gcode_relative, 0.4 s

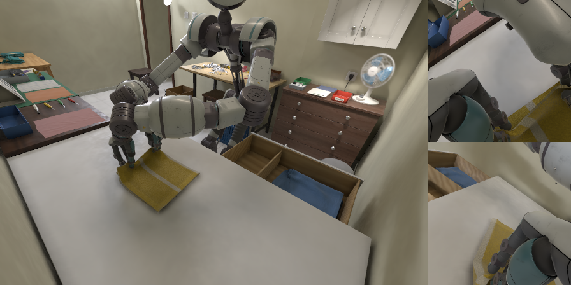R 683 92 220, -2 14 -99, -7 99 14, 0, tips 20 43 153, 34 61 154, 5 62 154. L 820 93 207, 0 14 -99, -9 99 14, 0, tips 22 -40 153, 33 -60 154, 6 -58 153. Base. Camera 1072 745 736, -65 -52 -55, -65 75 5

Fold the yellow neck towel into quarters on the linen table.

T1 G91 G1 X0.8 Y-6.6 Z-14.1
T2 G91 G1 X0.8 Y-2.6 Z-11.2 A-0.9 B-0.4 C0.1 S0.0
